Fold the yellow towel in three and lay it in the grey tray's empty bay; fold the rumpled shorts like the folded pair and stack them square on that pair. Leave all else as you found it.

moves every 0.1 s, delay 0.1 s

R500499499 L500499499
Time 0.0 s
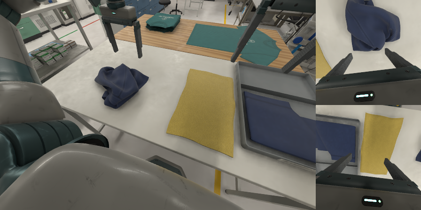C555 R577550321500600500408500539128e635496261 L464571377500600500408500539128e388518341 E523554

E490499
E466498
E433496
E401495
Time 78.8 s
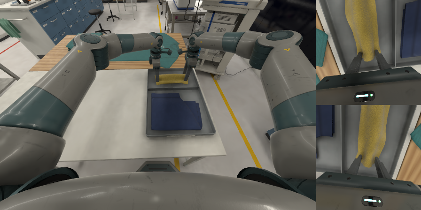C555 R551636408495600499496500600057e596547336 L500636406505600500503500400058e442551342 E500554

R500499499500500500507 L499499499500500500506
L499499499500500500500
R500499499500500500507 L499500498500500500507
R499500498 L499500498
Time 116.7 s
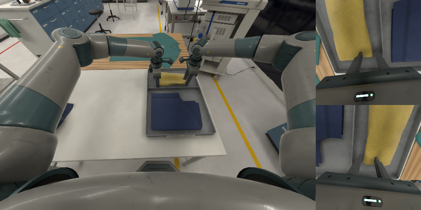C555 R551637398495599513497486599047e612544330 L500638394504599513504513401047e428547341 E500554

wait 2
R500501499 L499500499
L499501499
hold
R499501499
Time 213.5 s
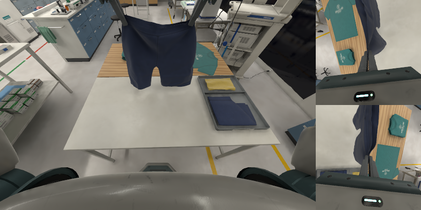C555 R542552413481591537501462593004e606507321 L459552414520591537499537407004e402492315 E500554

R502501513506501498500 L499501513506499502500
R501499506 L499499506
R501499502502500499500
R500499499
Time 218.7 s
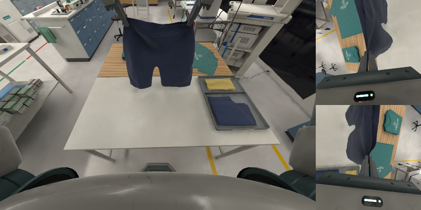C555 R542556424484588545501454589004e603510325 L459557424517588545499546411004e405496319 E500554

R502525515509501498500 L498530515509499501500e496520510
R501527504508501499500 L499529504508499501500e491517506
R501527487507501499500 L499528489507500501500e483514500
R500528473506500500500 L500527476506500500500e475514496
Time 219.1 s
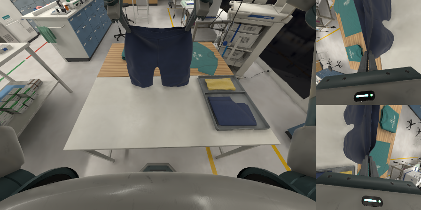C555 R543564429486584553501447585004e605513325 L458567429515584553500553415004e403500321 E500554

R499529465505500500500 L500528467505500500500e472514494
R499530462 L500527464504500499500e475511493
R499531463502500500500 L500529465e476516495
R500532465502500500500 L499530467502500500500e478519497
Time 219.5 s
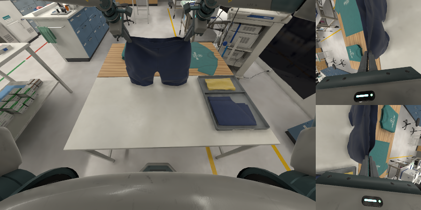C555 R542574420486580558501441581004e614516322 L458577421514580558500559419004e394504318 E500554

R500531467 L499530469
R500531467501500500500 L499530469502500500500
R500531467501500500500 L500530468
R500531467 L500530467502500500500
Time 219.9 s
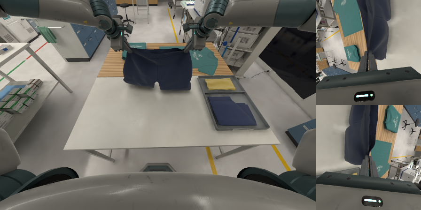C555 R543585408486579560501440580004e620519319 L458587410514579560500560420004e386509317 E500554

R500531467502500500500e509514498 L500530467
R500531467 L499531468501500500500
R499531467502500500500 L500531468501500500500
R499531468 L499531469502500500500e490520501
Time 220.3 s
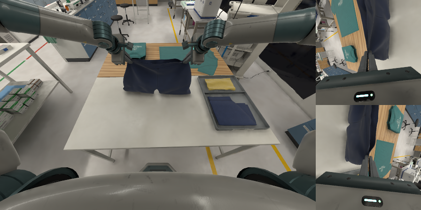C555 R542597398486578561501438579004e625524317 L458598400514578561500562421004e382514316 E500554

R499532468501500500500 L500531468e491521502
R500531468501500499500 L500531468e488530502
R500531467 L500530468501500500500e486538502
R499531467501500500500 L500531468e488537502
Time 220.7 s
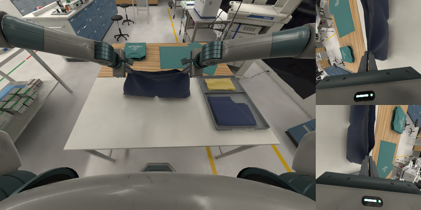C555 R542609386487577563501437577004e628533317 L458610388514577563500563423004e376525316 E500554

R499531467500500500500 L499531468499500500500e492530502
R500532466498500500500 L499531467498500500500e495524502
R500532466496500500500 L500531467496500500500e496521502
R500533466495500500500 L500532466495500500500e496519502
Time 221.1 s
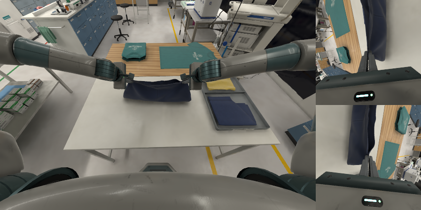C555 R542620375487577562501437578004e630540317 L458621378514577562500563422004e374534317 E500554

R500533466495500500500 L500531467495500500500e495525501
R500532466495500500500 L499532467495500500500e493533499
R500532466495500500500 L500532467495500500500
R500532465495500500500 L499532467495500500500
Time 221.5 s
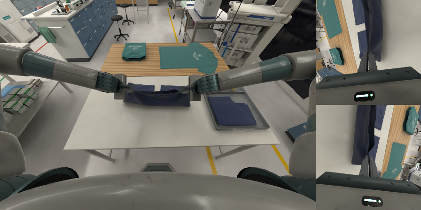C555 R542630365486580558501441581004e630545317 L458631368514580558500558419004e372541317 E500554

R500532466495500500500 L500531467496501500500
R500532466495500500500e497522502 L500531466496500500500
R500531466495500500500e496521502 L500531466495500500500
R499532465495500500500e496522502 L500531466495500500500e498528498
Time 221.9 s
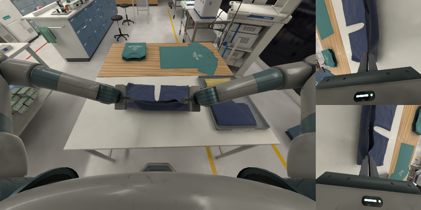C555 R542641354486583553501446584004e630553318 L458642357514583553499554416004e371550316 E500554

R500532464492500500500 L499531465492500500500e495531494
R500533464490500500500 L499532464490500500500
R500532463488500500500 L499531464487500500500
R499533463486500500500 L500531463486500500500
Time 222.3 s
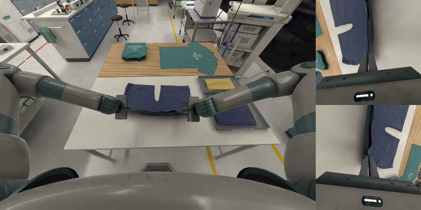C555 R542653342486588546501453588004e629561318 L457653346514588546499547412004e370561315 E500554

R500532463486500500500e494513502 L500531463486500500500
R500532464486500500500e494513502 L500531463486500500500
R500528467488500500500e499519497 L500527467488500500500
R500523471489500500500e502522493 L500522472490500500500
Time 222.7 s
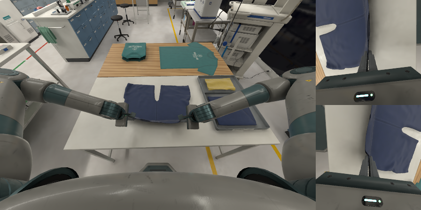C555 R542665329486594530501470595004e628568318 L457666332514594530500530405004e371567315 E500554

R500516479492500500500e502519493 L500516478492500500500
R500511485495500500500 L500511484494500500500
R500506491497500500500 L500506491
hold
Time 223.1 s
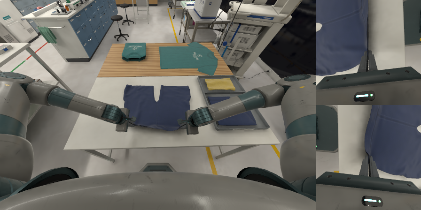C555 R542671322486597522501478598004e629574316 L457671326514597521500522402004e372570315 E500554

hold
hold
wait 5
R500502497500499500511
R500503494500499500526
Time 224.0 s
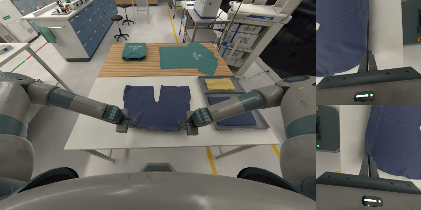C555 R542672321486597521501479598004e629574316 L457672325514597521500521402004e372570315 E500554

R500504491
R500503489500500500510
R500502487
R500500486
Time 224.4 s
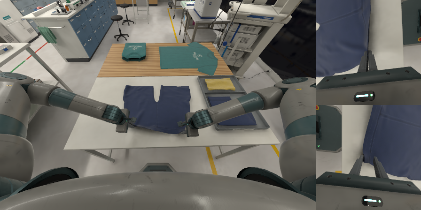C555 R542673319486597520500479598040e629575315 L457672325514597521500521402004e372570315 E500554

R499496486
R500492488
R500488493
R500485497499500500500e500488503
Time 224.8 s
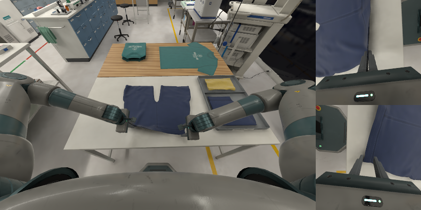C555 R542672315486597521500479598040e629577314 L457672325514597521500521402004e372570315 E500554

R501479502498500500500e500479505
R501472506497500500503e502472505
R501464510496500500500e504464505
R500458514496501500500e504459505
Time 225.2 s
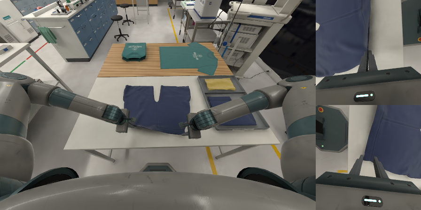C555 R542666315486597519500481598043e630572316 L457672325514597521500521402004e372570315 E500554

R500457518497504501500e503459503
R499460521499508501500e503465502 L500499499
R498463524500513502500
R496465527502516502500
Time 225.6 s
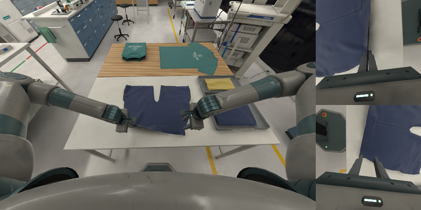C555 R542652321486598516504485599043e631558316 L457672325514597521500521402004e372570315 E500554

R494466529503518502500
R491467531503519502500
R488468534503519502500
R487469536503519502500e483482513
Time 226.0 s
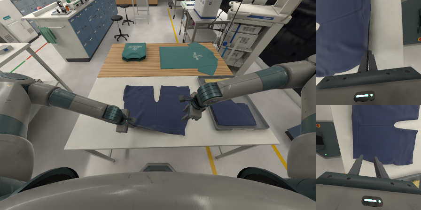C555 R540640333488597522527482595043e629551319 L457672325514597521500521402004e372570315 E500554

R485470538504519502500e482483514
R483471540504519503500e478482515
R480473542504519503500
R478474545504519503500
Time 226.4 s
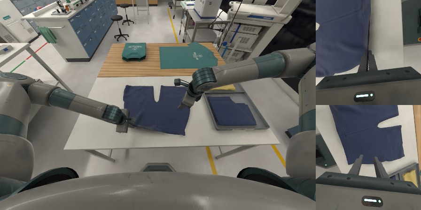C555 R535631344490596527546480587043e624546322 L457672325514597521500521402004e372570315 E500554

R477478547504519502500
R475479549504519502500
R473482551504518502500e463493520
R472484551504518503500e461494519
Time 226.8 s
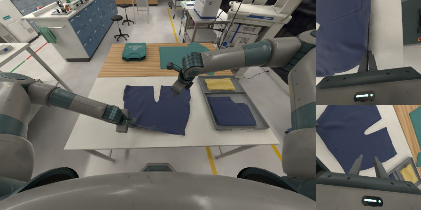C555 R527622363495594533567479571043e611542330 L457672325514597521500521402004e372570315 E500554

R474488547503516502500
R477491541503514502500
R483494531503510501500
R488496521502507501500
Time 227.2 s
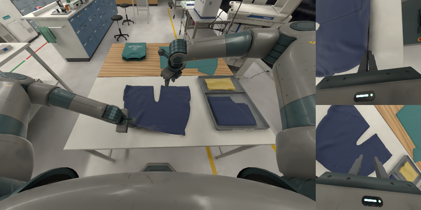C555 R518618378499593536579479557043e599540335 L458672325514597521500521402004e372570315 E500554

R494497511
R498498504501502501500
R500499500
hold
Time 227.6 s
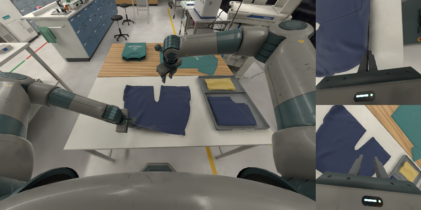C555 R515618383501593537582478553043e596540336 L458672325514597521500521402004e372570315 E500554

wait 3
R501499499
hold
hold
R501499499 L501499499
L502499499 B500501500
L504499499 B500503500
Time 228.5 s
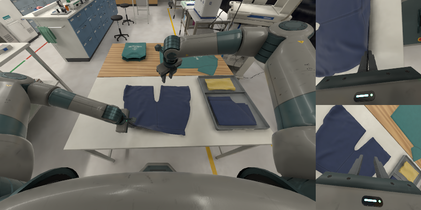C555 R515618383500593537582479553043e596541336 L458672325514597521500521402004e372570315 E500554

R501499499 L506499498 B500505500
L507499498 B500507500
L508499498e511500508 B500508500
L510499499 B500509499
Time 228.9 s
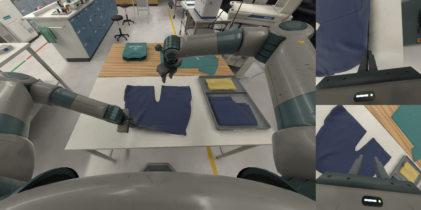C555 R516618383500593537582479553043e597541336 L459672325514597521500521402004e374570316 E500554

L512499499 B501510499
L514499498 B501512500
L516500498 B500513500
L516500498 B500513499
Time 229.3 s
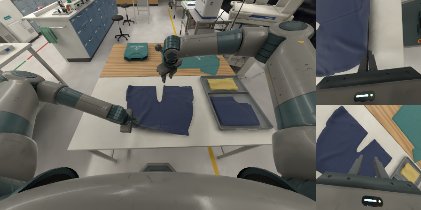C555 R516618383500593537582479553043e596541336 L464672325514597521500521402004e378572319 E500554

L517499498 B500514499
L519498499 B500515500
L520499499 B500516500
L519499498e521503512 B501516499
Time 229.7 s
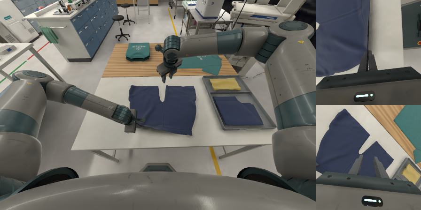C555 R516618383500593537582479553043e596541336 L470672325514597521500521402004e384574323 E500554

L520499498 B501517499
L520499498 B500517500
R500499499 L520499498 B500516500
L520499498 B500516499
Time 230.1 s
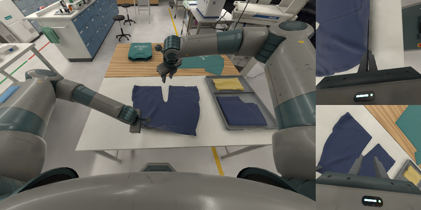C555 R516618383500593537582479553043e597541336 L477672324514597521500521402004e391575326 E500554

L520499498 B501516499
L519499499 B500515499
L518499499e518502508 B500514500
L518499499e519501508 B500514500
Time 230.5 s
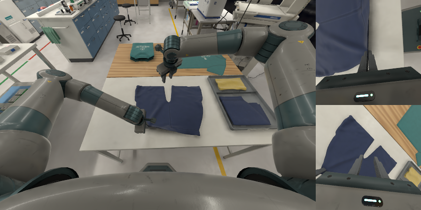C555 R516618383500593537582479553043e596541336 L484672324514597521500521402004e398577329 E500554

L516499498 B501513499
L515499498 B500512499
L513499499500499500500 B500511500
L512499498 B500509500
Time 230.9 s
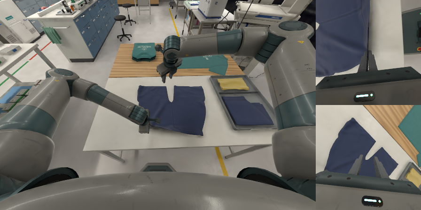C555 R515618383500593537582479553043e596541336 L489672324514597521500521402004e403578331 E500554

L510499498 B501508500
L509499498 B500506500
L507499499 B500505500
L505499499 B500503500
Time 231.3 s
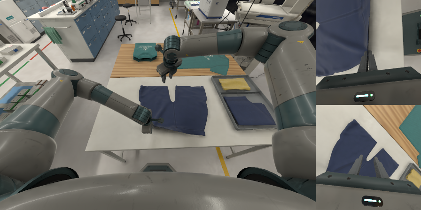C555 R516618383500593537582479553043e597541336 L492672324514597521500521402004e406579332 E500554

L503499499
hold
hold
hold
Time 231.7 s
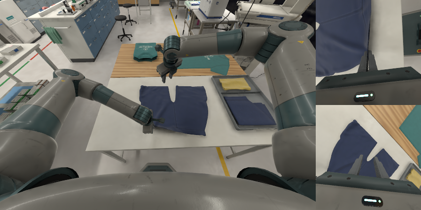C555 R515618383500593537582479553043e596541336 L493672324514597521500521402004e407579333 E500554

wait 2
R500500499
R500502499
R500505499e499508501 L500498499e499501501
R500509499e499512500 Le499502502
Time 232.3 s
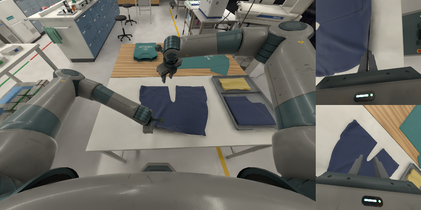C555 R515618383500593537582479553043e596541336 L493672324514597521500521402004e407579333 E500554

R500513499e499516500 Le499504503
R500516499e499519500 Le499504503
R500519499e499522500 Le498505503
R500521498e499524501 Le498505503
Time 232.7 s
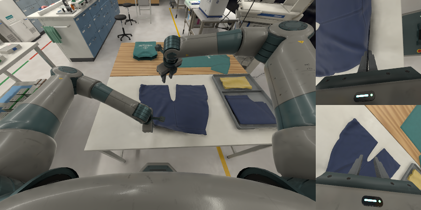C555 R515618383500593537582479553043e596542336 L493666324514597521500521402004e406576334 E500554

R500523498e499525501 Le498505503
R500525499e499526501 Le499505503
R500526499e499527501 Le499506503
R500526499e499528501 Le498506503
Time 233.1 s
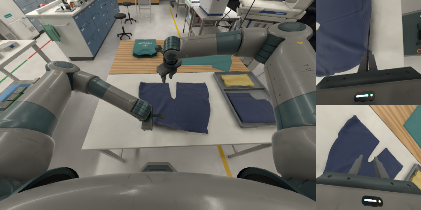C555 R515619383500593537582479553043e596543336 L493659324514597521500521402004e406570335 E500554

R500525499e499527500 Le498506502
R500523499e499526500 L500499499e498505502
R500522499e499525500 Le499506502
R500519499e499524500 Le499505502
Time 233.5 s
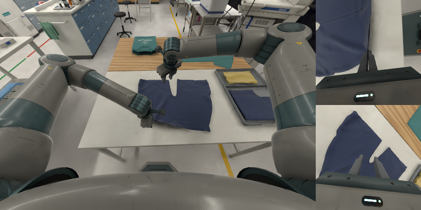C555 R515619383500593537582479553043e596543336 L493650324514597521501521402004e406564336 E500554

R500516499e500522500 L500500499
R500513499e499517500 Le498503500
R500510498e498513501
hold
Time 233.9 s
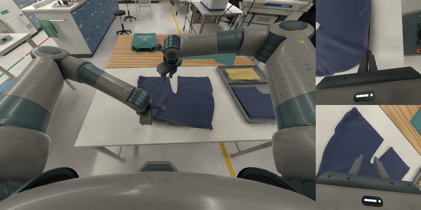C555 R516617383500593537582479553043e596541336 L493643324514597521501521402004e406558336 E500554

hold
hold
R500500499
hold
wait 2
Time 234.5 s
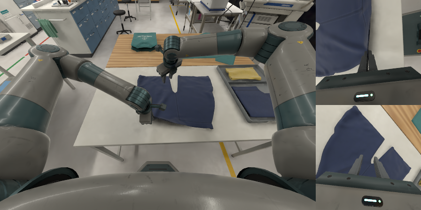C555 R515618383500593537582479553043e596541336 L493642324514597521500521402004e406557336 E500554

R496499502500501501500
R491499505501502501500
R484500510502504502500
R477501515502506503500
R469502521503509504500
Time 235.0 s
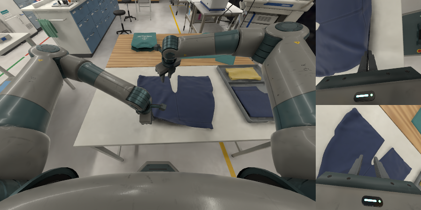C555 R512618385500592538584479550043e592542338 L493642324514597521500521402004e406557336 E500554

R462504525503511505503
R459506527504512506500
R458507528504512506500
R459509528505512506500
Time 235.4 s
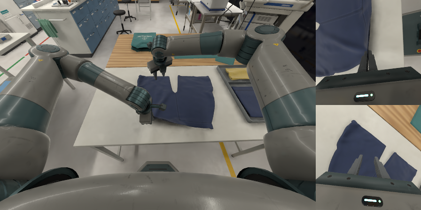C555 R500620394500591541591483538046e578546341 L493642324514597521500521402004e406557336 E500554

R459510527505512506500
R460511527505512506500
R461512526505512506500e451515502
R462514526505512506500
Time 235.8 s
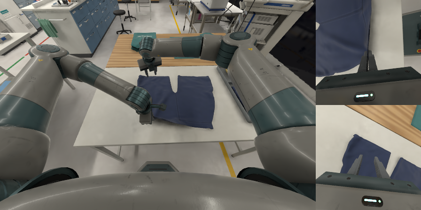C555 R486624404500589545596488524046e562552343 L493642324514597521500521402004e406557336 E500554

R462516525505511506500
R463519525505511507500
R465522524505510506500
R469522521505509506500
